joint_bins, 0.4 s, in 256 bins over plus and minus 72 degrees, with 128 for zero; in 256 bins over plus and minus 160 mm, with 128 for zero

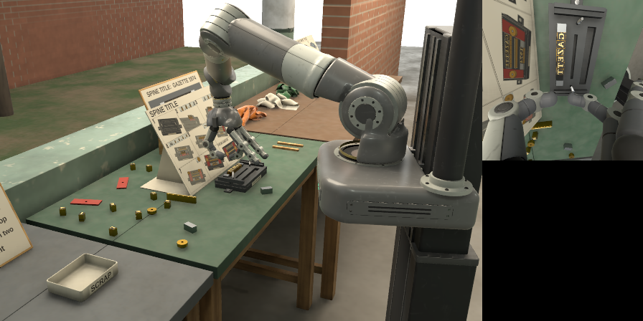R joints 21 66 -52 80 29 78 95, 441 -488 891, -8 7 -99, -95 30 10, 17, tips 0 -21 157, 30 122 159, 0 19 160, -30 121 160. Torso joints 816. Base. Camera 214 1041 1462, 11 -93 -35, -99 -12 0

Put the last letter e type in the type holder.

128 128 128 128 128 128 128 28 128 128 128 128 126 129 128 128 128 128 128 128 128 128 128 126
